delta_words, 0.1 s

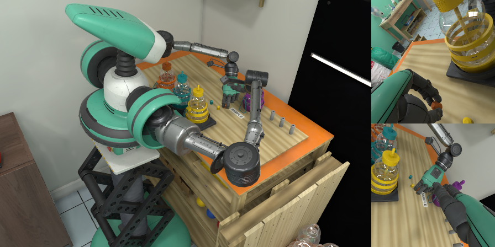R 235 751 962, 0 100 1, 8 -1 100, 30, tips 55 104 75, 27 143 97, 4 153 102, -17 145 98, -40 123 86. L 206 913 1170, 0 100 0, 8 0 100, 8, tips 15 -34 124, 24 -55 125, 6 -58 125, -10 -41 58, -21 -40 52. Base. Camera 1848, 1 66 75, 100 -2 0

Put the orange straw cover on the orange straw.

R right 0t500500500i500500500r500500500l500500500 L left 19 up 47 away 10 ccw 1 close 8t501490497i499505498m500505498r499499499l500500499 B500500500
